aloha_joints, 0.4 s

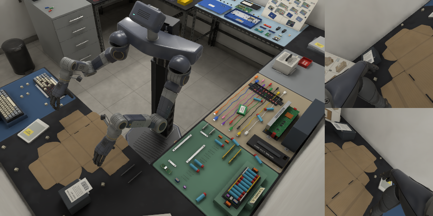R joints 61 55 -50 108 46 -97 15, 492 -319 968, 0 0 -100, 100 0 0, 96, tips 15 -12 123, 21 106 124, 4 106 125, -13 107 122, -28 104 102. L joints -3 46 -13 81 9 -90 7, 603 80 905, -4 -3 -100, -98 21 4, 96, tips 15 12 123, 21 -106 124, 4 -106 125, -13 -107 122, -28 -104 102. Torso joints 531. Base. Camera 1038 686 2075, -57 -34 -75, -54 84 3
[-0.051, 0.799, -0.232, 1.409, 0.160, -1.574, 0.124, 1.00, 0.015, 0.012, 0.123, 0.021, -0.106, 0.124, 0.004, -0.106, 0.125, -0.013, -0.107, 0.122, -0.028, -0.104, 0.102, 1.066, 0.952, -0.875, 1.880, 0.795, -1.693, 0.267, 1.00, 0.015, -0.012, 0.123, 0.021, 0.106, 0.124, 0.004, 0.106, 0.125, -0.013, 0.107, 0.122, -0.028, 0.104, 0.102, 0.531, 0.000, 0.000, 0.000]

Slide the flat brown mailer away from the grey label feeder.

[-0.009, 0.791, -0.276, 1.393, 0.195, -1.566, 0.137, 1.00, 0.015, 0.012, 0.123, 0.021, -0.106, 0.124, 0.004, -0.106, 0.125, -0.013, -0.107, 0.122, -0.028, -0.104, 0.102, 1.066, 0.952, -0.875, 1.880, 0.795, -1.693, 0.267, 1.00, 0.015, -0.012, 0.123, 0.021, 0.106, 0.124, 0.004, 0.106, 0.125, -0.013, 0.107, 0.122, -0.028, 0.104, 0.102, 0.531, 0.000, 0.000, 0.000]
